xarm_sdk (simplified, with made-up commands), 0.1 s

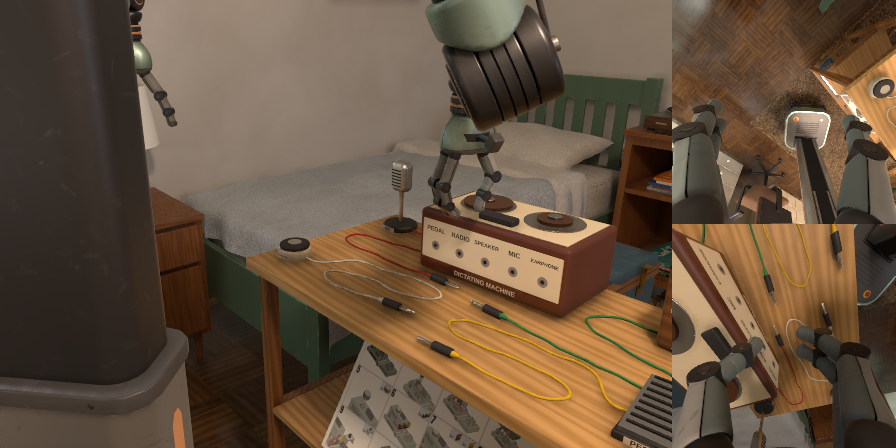R 406 -381 177, 0 0 -100, -52 85 0, 36, tips 0 -32 146, 12 21 147, -12 21 147. L 585 253 276, 0 0 -100, 0 -100 0, 126, tips 0 75 145, 12 -74 147, -12 -74 147. Base. Camera -523 -309 476, 93 14 -34, 14 -99 -1
right.set_servo_cartesian([406.1, -380.9, 177.3, 179.8, -0.2, -148.7])
right.set_gripper_position(246)
right.move_thumb(0.0, -32.2, 145.7)
right.move_index(11.5, 21.3, 146.7)
right.move_middle(-11.5, 21.3, 146.7)
left.set_servo_cartesian([584.8, 253.5, 275.6, -180.0, 0.1, 0.0])
left.set_gripper_position(850)
left.move_thumb(0.0, 75.1, 145.4)
left.move_index(11.5, -74.1, 146.5)
left.move_middle(-11.5, -74.1, 146.5)
base.move(0.0, 0.0, 0.0)

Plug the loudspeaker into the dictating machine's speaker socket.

right.set_servo_cartesian([392.6, -398.0, 159.8, 179.8, -0.2, -143.7])
right.set_gripper_position(160)
right.move_thumb(0.0, -20.2, 145.7)
right.move_index(11.5, 19.2, 146.7)
right.move_middle(-11.5, 19.2, 146.7)
left.set_servo_cartesian([584.5, 253.6, 275.8, -180.0, 0.2, 0.0])
base.move(0.0, 0.1, 0.0)
